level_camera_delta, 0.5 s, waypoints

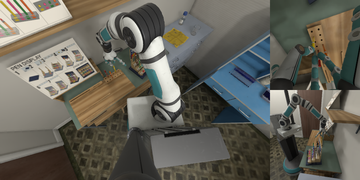R -196 660 511, 1 100 -1, -56 0 -83, 14, tips 0 -15 147, 113 -36 129, 9 12 147, -9 12 146, -111 -36 131. Base. Camera 1705, 0 93 36, 100 0 0

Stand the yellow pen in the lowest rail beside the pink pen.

R495537505500501501499t500500500i499500501m500500500r500500500l498499499 B500500500
